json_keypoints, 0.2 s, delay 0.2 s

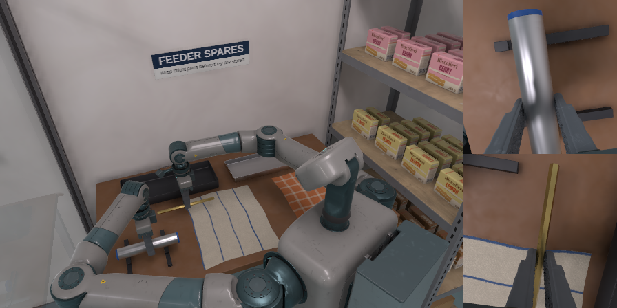R 694 45 63, 1 0 -100, 93 -36 1, 12. L 598 271 64, 0 -1 -100, 93 -37 0, 40. Base. Camera -246 558 1024, 64 -52 -57, -65 -76 -4
{"right": {"points": [692.6, 45.3, 182.9, 678.8, 50.8, 62.8, 708.6, 39.2, 63.1]}, "left": {"points": [597.6, 272.0, 184.1, 625.4, 259.9, 64.2, 569.7, 282.1, 64.0]}, "base": [0.0, 0.0, 0.000]}

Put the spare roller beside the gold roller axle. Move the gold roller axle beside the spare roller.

{"right": {"points": [650.8, -58.8, 176.8, 641.7, -54.9, 56.8, 660.4, -62.4, 56.9]}, "left": {"points": [641.7, 199.5, 185.8, 664.6, 190.1, 65.8, 618.3, 209.0, 65.9]}, "base": [0.1, 0.0, 0.000]}
